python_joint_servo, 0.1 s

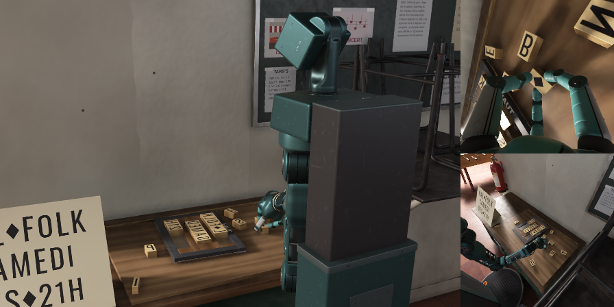R joints 32 5 115 41 -52 145, 540 -161 42, 61 0 -79, -79 -1 -61, 26, tips 0 -19 151, 20 11 152, -19 11 153. Torso joints 541. Base. Camera -847 669 765, 86 -43 -28, -45 -89 1
arm.servo_j([0.551, 0.086, 2.014, 0.708, -0.914, 2.524])
arm.gripper.move(0.026)
arm.move_thumb(0.000, -0.019, 0.151)
arm.move_index(0.020, 0.011, 0.152)
arm.move_middle(-0.019, 0.011, 0.153)
torso.move(0.541)
base.move(0.000, 0.000, 0.000)

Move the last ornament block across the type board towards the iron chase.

arm.servo_j([0.551, 0.086, 2.013, 0.708, -0.912, 2.523])
arm.gripper.move(0.031)
arm.move_thumb(0.000, -0.027, 0.152)
arm.move_index(0.023, 0.013, 0.152)
arm.move_middle(-0.022, 0.013, 0.153)
